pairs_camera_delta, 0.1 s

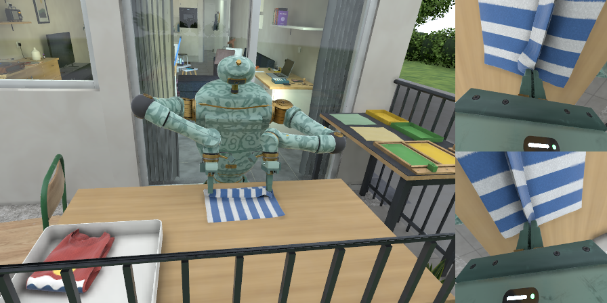R -71 159 1149, -3 99 12, 13 13 -98, 3. L 175 155 1182, -2 99 13, -13 -13 98, 2. Base. Camera 1461, 4 -90 -43

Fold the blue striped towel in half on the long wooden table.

R: position x=+0 y=+7 z=+7 rotation rx=-1.1 ry=+0.0 rz=+0.0 grip=-3 | L: position x=-1 y=+7 z=+7 rotation rx=-1.2 ry=-0.1 rz=+0.0 grip=-2
